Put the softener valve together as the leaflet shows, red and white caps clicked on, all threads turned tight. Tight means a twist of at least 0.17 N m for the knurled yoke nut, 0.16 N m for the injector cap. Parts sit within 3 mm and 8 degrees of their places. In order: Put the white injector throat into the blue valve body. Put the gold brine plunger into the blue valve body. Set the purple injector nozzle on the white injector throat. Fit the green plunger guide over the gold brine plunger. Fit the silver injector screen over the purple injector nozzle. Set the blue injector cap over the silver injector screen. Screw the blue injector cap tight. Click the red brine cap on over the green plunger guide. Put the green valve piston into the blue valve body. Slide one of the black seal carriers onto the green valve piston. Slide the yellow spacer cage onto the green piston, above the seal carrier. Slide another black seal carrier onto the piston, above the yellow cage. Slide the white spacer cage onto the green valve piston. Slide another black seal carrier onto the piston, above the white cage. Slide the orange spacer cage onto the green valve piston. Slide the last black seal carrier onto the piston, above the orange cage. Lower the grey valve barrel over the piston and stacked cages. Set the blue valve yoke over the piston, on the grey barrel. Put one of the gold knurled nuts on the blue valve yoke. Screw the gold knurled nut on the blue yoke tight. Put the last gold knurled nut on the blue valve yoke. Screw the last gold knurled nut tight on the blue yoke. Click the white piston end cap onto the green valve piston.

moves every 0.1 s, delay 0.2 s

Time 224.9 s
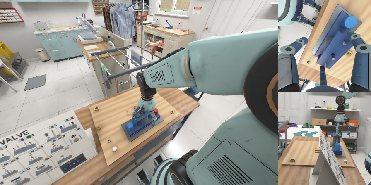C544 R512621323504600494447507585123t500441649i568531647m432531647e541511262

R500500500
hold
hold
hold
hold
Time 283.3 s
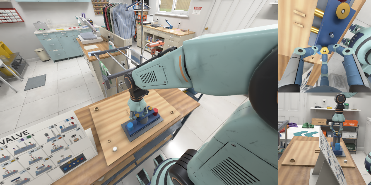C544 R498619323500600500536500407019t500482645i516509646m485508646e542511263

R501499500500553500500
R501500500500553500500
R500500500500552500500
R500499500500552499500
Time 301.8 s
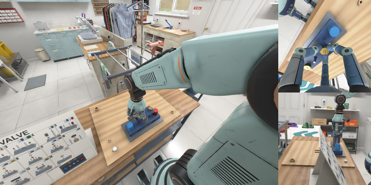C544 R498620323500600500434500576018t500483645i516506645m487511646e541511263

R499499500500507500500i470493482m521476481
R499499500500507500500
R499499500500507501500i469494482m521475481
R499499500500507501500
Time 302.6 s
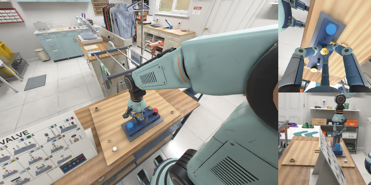C544 R498620323500600500453500588018t500483645i516506645m487511646e541511263

hold
Rt501518491i473495485m518477484
Rt500508497i489497495m509491495
Rt500499500i501500500m500501500
Rt500497500i502501500m498501500
Rt500496500i503503500m496501500
hold
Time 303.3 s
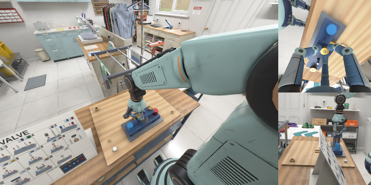C544 R498620323500600500452500587020t500482646i517506646m486511646e541511263

hold
Rt500499500i501502500m498501500
Rt500498500i501502500m497500500
Ri501502500
Ri501502501
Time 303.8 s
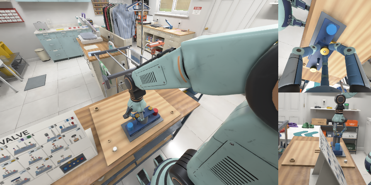C544 R498620323500600500452500588028t500478646i520509646m482512646e541511263

Rt500499501
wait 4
R500501500
Rt500499500
hold
hold
R500489500t500499500
R498479498500499500500t500501500i498499500
R493477492500494500500t500501500i499500500
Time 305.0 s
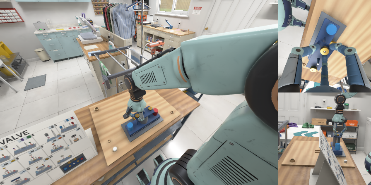C544 R498620323500600500452500588032t500476647i521512647m479512646e541511264

R487483487500487500500
R482501482500476500500
R478518478500466500500
R475529474500462500500
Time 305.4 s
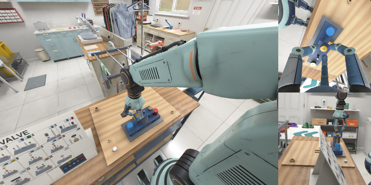C544 R495611320500600500444500583031t500476647i520512647m479512646e545510260

R472533472499462500500
R472534471499462501500
R472535471499462501500
R472535471500462501500
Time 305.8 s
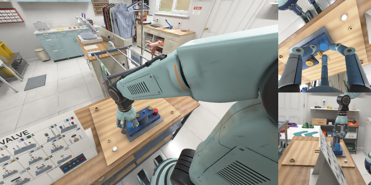C544 R484622309501600500409501542031t500476647i520512647m479512646e542511266

R472534472500463501500
R474531473499465501500
R478527478499470501500
R486521485499480501500
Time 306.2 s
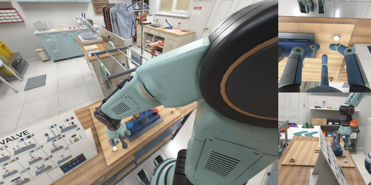C544 R472637297500600501401500486031t500476647i520512647m479512646e529513273

R493515492500490500500
R497507497500496500500
hold
hold
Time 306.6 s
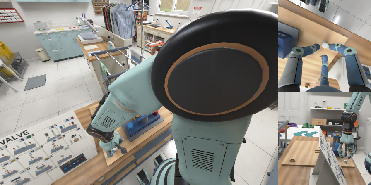C544 R466646290500600500410500457031t500476647i520512647m479512646e519516276

hold
R500507500
R501514500
R501515500
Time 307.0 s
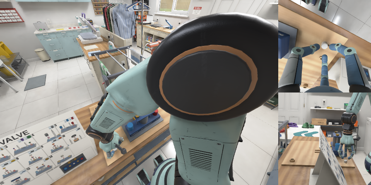C544 R465647289500600500411500455031t500476647i520512647m479512646e518517276

R500512500
R501507500
hold
R500500500
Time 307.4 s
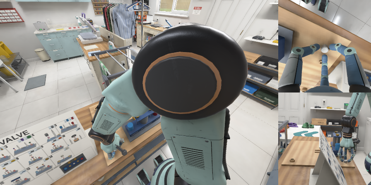C544 R466653289500600500411500455031t500476647i520512647m479512646e514519277

Rt500505500i496497500m503498500
hold
Rt500505500i495497500m504498500
Rt500505500i495497500m504498500
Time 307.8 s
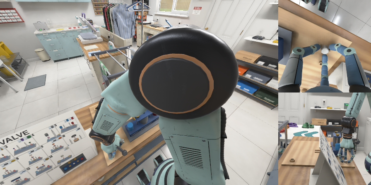C544 R466653289500600500411500455030t500478647i519511647m480512646e513519278

Rt500505500i495497500m504498500
Rt500501500i499499500
Rt500504498i494497497m504497498
Rt500510495i486492492m512493494
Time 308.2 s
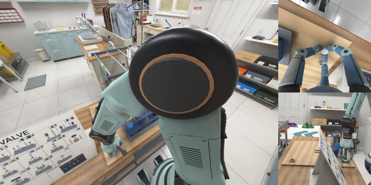C544 R466653289500600500411500455019t500483647i515508648m484510647e513519278

Rt500516492i480488487m519489489
Rt500516491i480488487m520489488
hold
Ri482489488
